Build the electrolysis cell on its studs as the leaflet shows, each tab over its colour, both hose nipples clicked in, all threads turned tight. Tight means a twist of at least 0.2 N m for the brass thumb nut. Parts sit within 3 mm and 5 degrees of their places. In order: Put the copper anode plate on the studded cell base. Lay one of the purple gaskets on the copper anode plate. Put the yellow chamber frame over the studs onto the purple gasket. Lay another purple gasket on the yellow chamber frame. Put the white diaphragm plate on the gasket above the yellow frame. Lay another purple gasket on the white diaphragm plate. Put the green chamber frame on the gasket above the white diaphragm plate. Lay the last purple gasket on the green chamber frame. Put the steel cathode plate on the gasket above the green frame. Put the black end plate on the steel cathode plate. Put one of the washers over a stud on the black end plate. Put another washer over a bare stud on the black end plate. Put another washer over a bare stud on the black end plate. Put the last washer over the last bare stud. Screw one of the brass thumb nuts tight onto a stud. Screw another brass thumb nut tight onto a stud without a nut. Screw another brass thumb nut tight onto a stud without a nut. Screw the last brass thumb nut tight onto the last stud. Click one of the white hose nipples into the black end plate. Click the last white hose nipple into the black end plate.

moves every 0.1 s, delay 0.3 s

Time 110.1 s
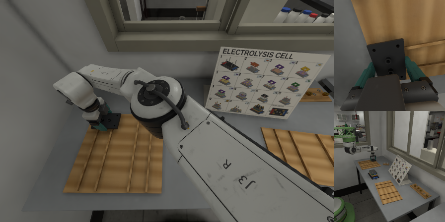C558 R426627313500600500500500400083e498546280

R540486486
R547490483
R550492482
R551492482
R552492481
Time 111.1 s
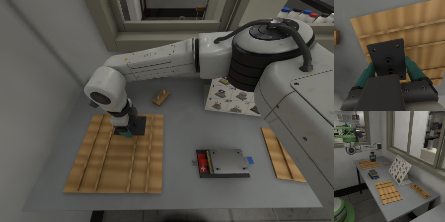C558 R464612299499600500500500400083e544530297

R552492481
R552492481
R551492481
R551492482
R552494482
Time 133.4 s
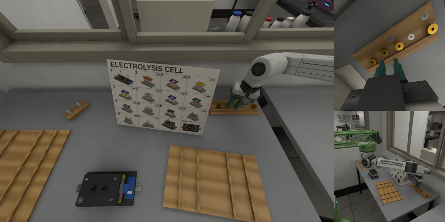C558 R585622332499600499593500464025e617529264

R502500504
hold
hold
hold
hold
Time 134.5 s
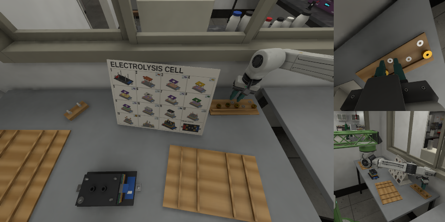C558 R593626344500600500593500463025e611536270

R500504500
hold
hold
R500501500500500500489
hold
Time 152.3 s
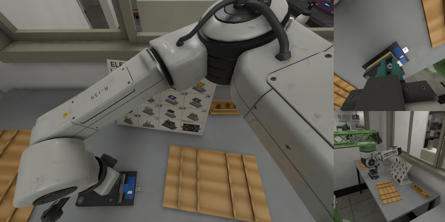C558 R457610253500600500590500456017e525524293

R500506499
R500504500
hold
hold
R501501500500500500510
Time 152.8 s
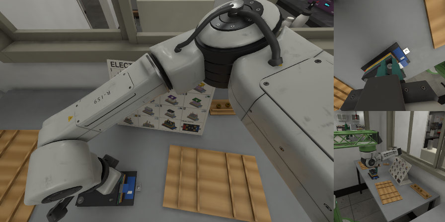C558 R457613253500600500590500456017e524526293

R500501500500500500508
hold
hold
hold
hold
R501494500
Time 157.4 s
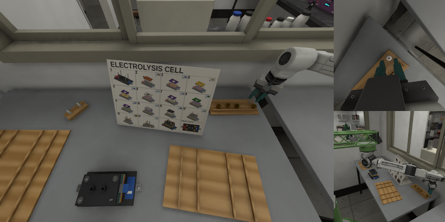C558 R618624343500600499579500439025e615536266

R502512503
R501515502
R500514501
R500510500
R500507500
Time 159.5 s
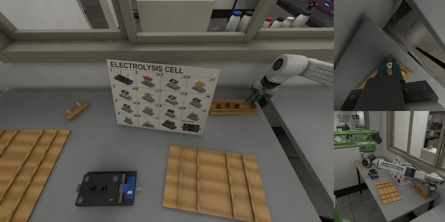C558 R618631344500600500579500439017e612542268

R483479484
R474484476
R466490470
R462493465
R461494464e510476486
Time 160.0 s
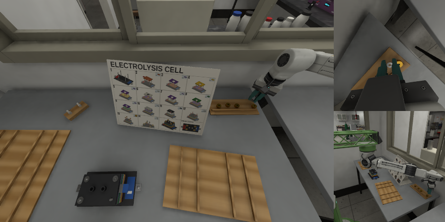C558 R615623341501600500579500439017e617534264

R460494463
R460494463
R460494463
R460494464
R460493464
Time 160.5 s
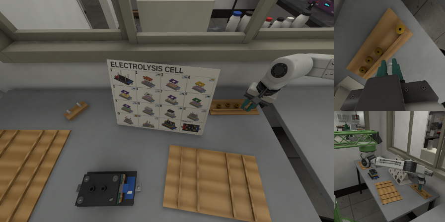C558 R595619323501600500579500439017e623521256

R460493464
R460494463
R461494464
R460493464
R460493464
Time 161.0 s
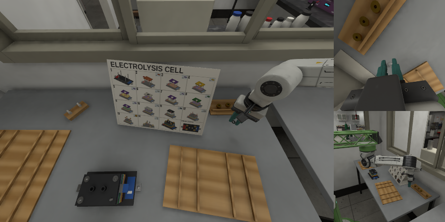C558 R573615304500600500579500439017e623512255

R459494465500500500500
R459493467
R457493469
R455493471
R453494473
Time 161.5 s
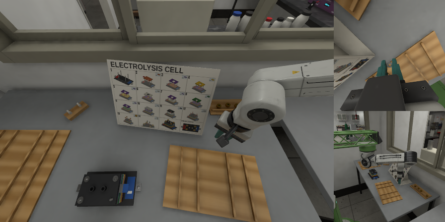C558 R551612284500600500579500439017e616507262

R452494476
R452494477
R451493477
R452493478
R451494478
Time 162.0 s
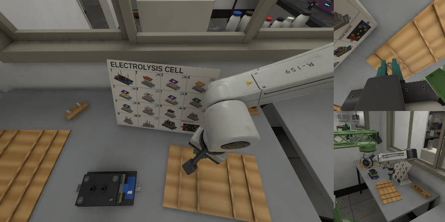C558 R527608269501600500579500439017e598509279

R451494477500500501500
R451495477
R452497478
R451498477
R451498477
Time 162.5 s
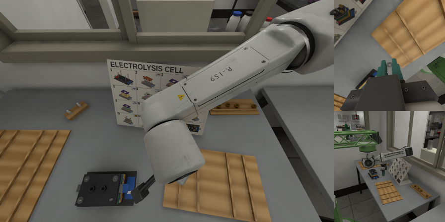C558 R500605257500600500579500439017e567514292

R452499478
R453500478
R456500479
R465500484
R476500489
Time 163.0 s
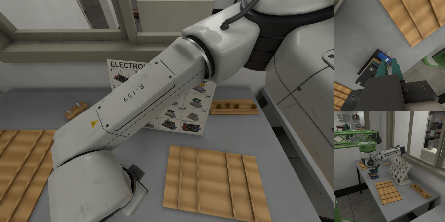C558 R474604246500600500579500439017e535519294

R488499494
R496499498
hold
hold
R500505500
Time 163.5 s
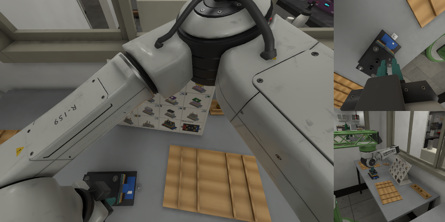C558 R457604238500600500579500439017e517522290

R500510500
R501512500
R501511500
R500509500
R499506500
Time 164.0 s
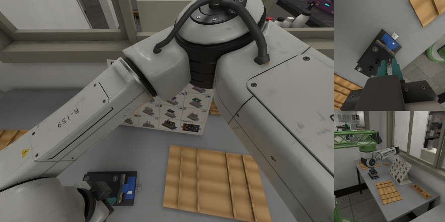C558 R457607238500600500579500439017e516523290

R500504500
R501504500
R500506500
R500507500
hold
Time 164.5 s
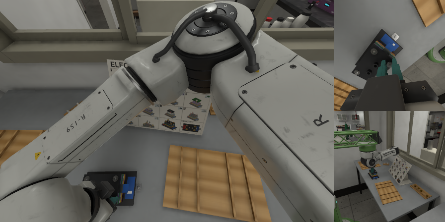C558 R457611238500600500579500439017e516526290

hold
R500501500500500500515
hold
hold
hold
hold
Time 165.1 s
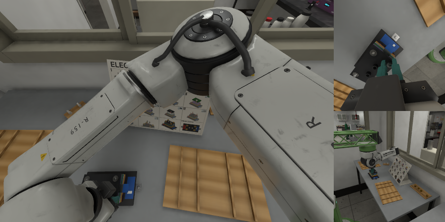C558 R457613238500600500579500439017e515527290

hold
R502499499
R503489500
R504478502
R513478506
R524485511500499500500
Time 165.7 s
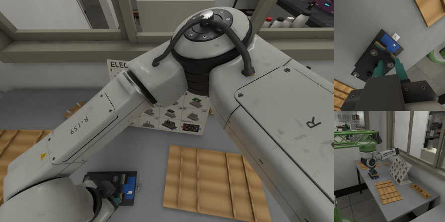C558 R457613238500600500579500439032e516527290

R536493518500497500500
R544499521500496499500
R548503523500496499500
R550503523500496500500
R551504524500496500500
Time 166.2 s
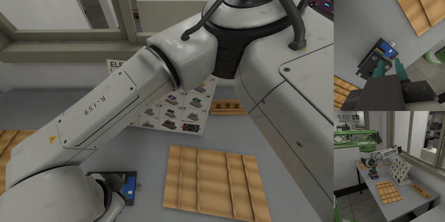C558 R467604243500600500580501440032e528520293

R550505524500496499500
R549506524500496499500
R550506524500496500500
R550506523500496500500
R550507524500496500500
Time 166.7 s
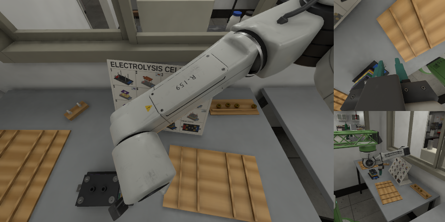C558 R494606256500600500585500447032e560516294

R550507524500496500500
R550506524500496499500
R550506523500496499500
R550507524500496500500
R550507525500496500500
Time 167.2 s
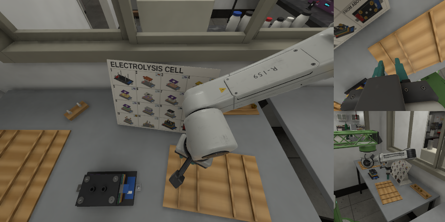C558 R521610268499600500588500453032e593512282

R548506526500496500500
R546506529500496500500
R543507534500496500500
R536507540500496500500
R531507545501496499500
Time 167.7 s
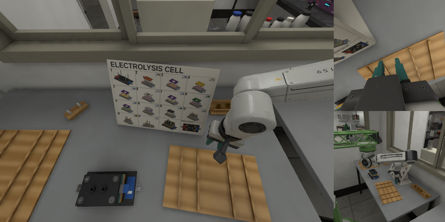C558 R548614281500600500592500460032e614508265

R527507548501495499500
R524507549500495500500
R523506550500496500500
R523506550501496500500
R522506548501496500500
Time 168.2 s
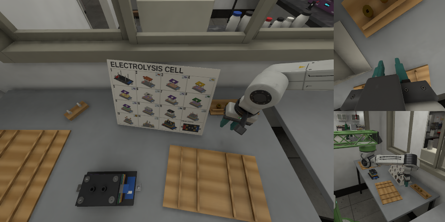C558 R568618303500600500595500467032e619512259

R520506545501496500500
R516505537
R512503526501499499500
R506501513
hold
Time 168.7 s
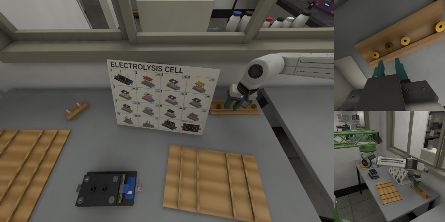C558 R580621329499600500597500475032e615524266

hold
R500500500
R500501500
R500508500
R499515500
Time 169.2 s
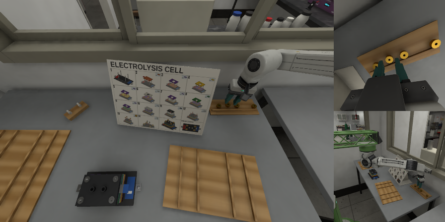C558 R583622336500600500597500476032e613527268

R499515500
R500510500
R500505500
hold
hold
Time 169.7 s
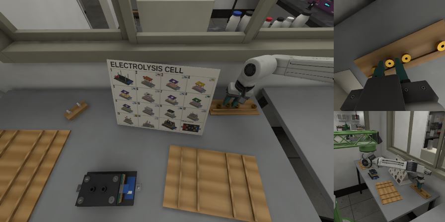C558 R583628337500600500597500476032e612530269

hold
R500499500500500500468
hold
hold
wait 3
R500494499
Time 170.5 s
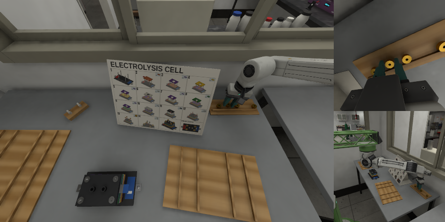C558 R583629337500600500597500476025e612531269

R500485499
R497478493500498500500
R492477483499495500500
R487481472499492500500
R482488462500489500500
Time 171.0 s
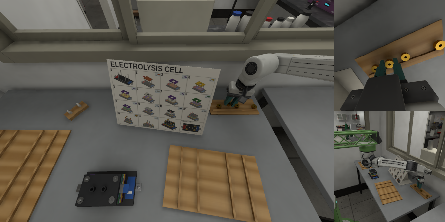C558 R583624336500600501597500476024e612529269

R479492456500486500500e511478485
R477493453499485501500
R473493453499486501500
R469492455499486500500
R464492460499485500500
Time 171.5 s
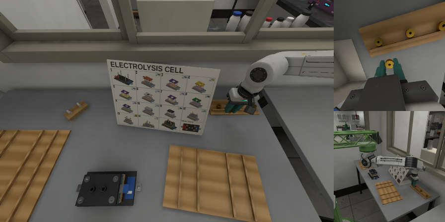C558 R574617318501600501600499495024e618518262

R459492465499485500500
R455493470500485500500
R453492474500485500500
R452492476500485500500
R451493476499485500500
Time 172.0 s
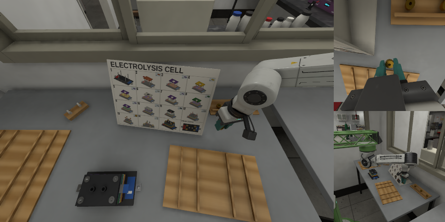C558 R555613296500600500597500523024e617510262

R451493476499485500500
R451492476500486500500
R451492476500486500500
R451493476500485501500
R451493476500485501500
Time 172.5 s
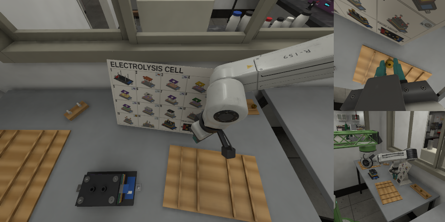C558 R529609283500600500587500549024e601508276

R452492476500485500500
R451492476500485500500
R451493476500486500500
R451493476500486500500
R452494476500485501500
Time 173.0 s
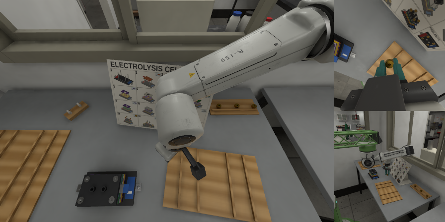C558 R502605271500600500570499571024e576509289

R452496476499485501500
R451497476500485500500
R450498476500485500500
R451498476500486500500
R452499476500486501500
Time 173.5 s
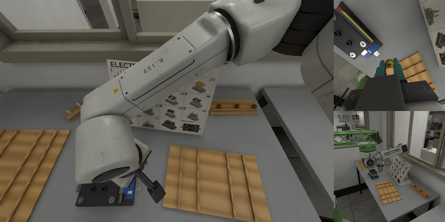C558 R476602258500600500548500587024e546512294

R451500476500485501500
R452500476500485500500
R453499477500486500500
R460499480500490501500
R470500485500495501500
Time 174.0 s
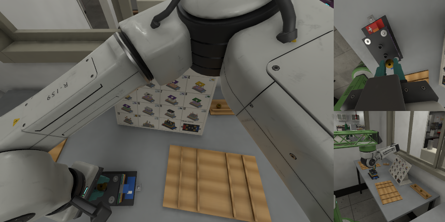C558 R449602245500600500522500597024e517517290

R482500491
R492499496
hold
hold
hold
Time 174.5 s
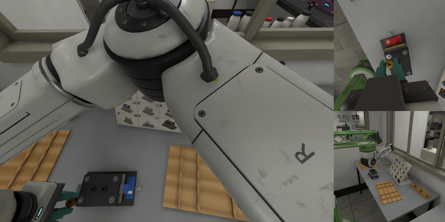C558 R432602237500600500510500599024e499520282

R501510500
R501518500
R500516500
R500508500
R500504500
R500504500
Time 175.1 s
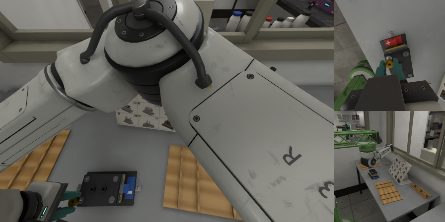C558 R432606237500600500510500599024e498523281

R500503500
R500502500
hold
hold
R500501500500524500500e499494499
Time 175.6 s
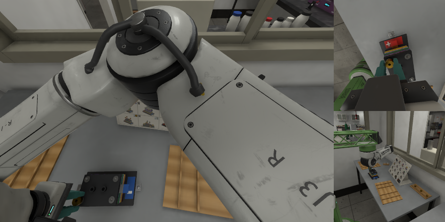C558 R432609237500600500510500599024e497525281

R500501500500548500500
R500501500500557500500
R500501500500558500500
R500501500500559500500
R500501500500559500500
R500501500500559500500
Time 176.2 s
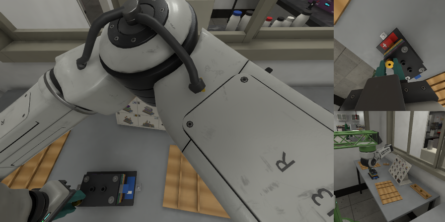C558 R432609237500600500561500579024e497522281

R500501500500558500500
R500501500500558500500
R500501500500559500500
R500501500500559500500
R500501500500559500500
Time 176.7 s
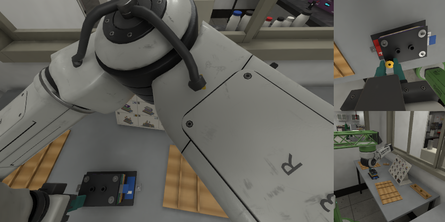C558 R432609237500600500599500483024e496520280

R500501500500559500500
R500501500500558500500
R500501500500558500500
R500501500500559500500
R500501500500559500500
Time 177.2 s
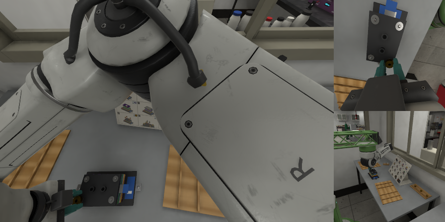C558 R433609237500600500531500405024e496518280

R500501500500558500500
R500501500500558500500
R500501500500559500500
R500501500500559500500
R499501500500559500500
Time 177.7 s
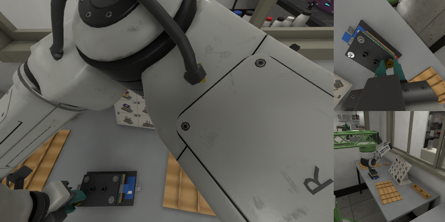C558 R433609237500600500431500428024e495516279

R499501500500559500500e496491496
R500501500500554501500
R500500500500534501500
R500500500500513500500
hold
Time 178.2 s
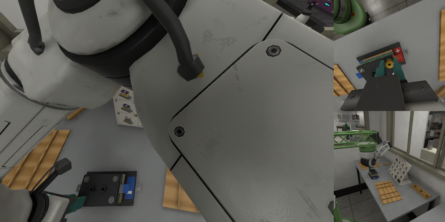C558 R432609237500600500404500528024e494512277

hold
R500500500500500500510
R500500500500500500507
hold
hold
R500500500500496500500
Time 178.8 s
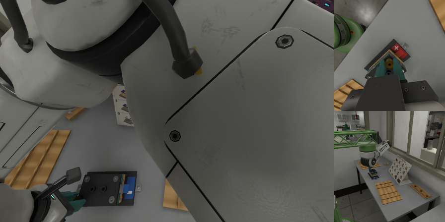C558 R432610237500600500417500556024e493512277

R500500500500475500500
R500500500500454500500
R500500500500444500500
R500500500500442500500
R500500500500442500500
